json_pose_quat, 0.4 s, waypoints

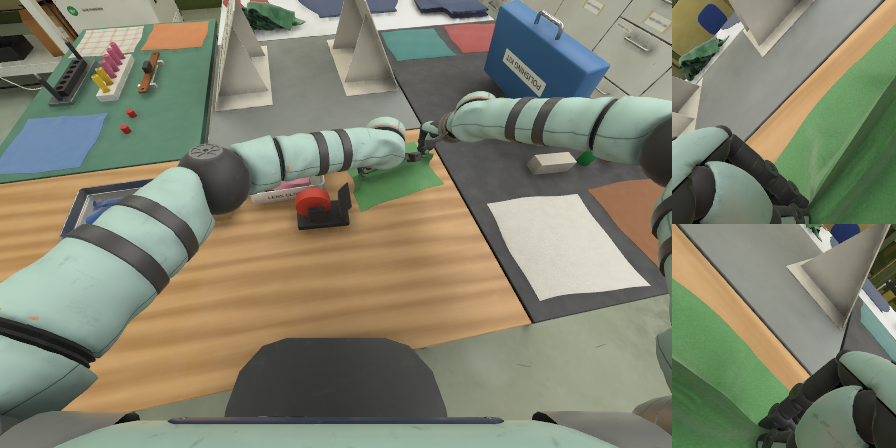R 659 -239 862, 1 1 -100, 98 22 1, 0, tips 13 31 105, 18 41 105, 5 40 105. L 590 -73 861, 1 0 -100, -96 -27 -1, 0, tips 12 -32 105, 17 -40 105, 5 -42 106. Base. Head 0 52. Camera 135 -2 1350, 51 0 -86, 0 -100 0
{"right": {"position": [0.659, -0.239, 0.862], "rotation": [0.003, 0.626, 0.780, 0.006], "gripper": 0.000, "thumb": [0.013, 0.031, 0.105], "index": [0.018, 0.041, 0.105], "middle": [0.005, 0.040, 0.105]}, "left": {"position": [0.590, -0.073, 0.861], "rotation": [0.006, -0.797, 0.604, -0.004], "gripper": 0.000, "thumb": [0.012, -0.032, 0.105], "index": [0.017, -0.040, 0.105], "middle": [0.005, -0.042, 0.106]}, "base": [0.000, 0.000, 0.000], "head": [-0.001, 0.900]}

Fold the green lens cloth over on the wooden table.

{"right": {"position": [0.649, -0.244, 0.887], "rotation": [0.004, 0.626, 0.780, 0.006], "thumb": [0.015, 0.055, 0.094], "index": [0.016, 0.026, 0.098], "middle": [0.004, 0.033, 0.102]}, "left": {"position": [0.585, -0.073, 0.886], "rotation": [0.006, -0.799, 0.601, -0.001], "thumb": [0.015, -0.056, 0.094], "index": [0.016, -0.027, 0.099], "middle": [0.004, -0.033, 0.101]}, "base": [0.000, 0.001, 0.001]}
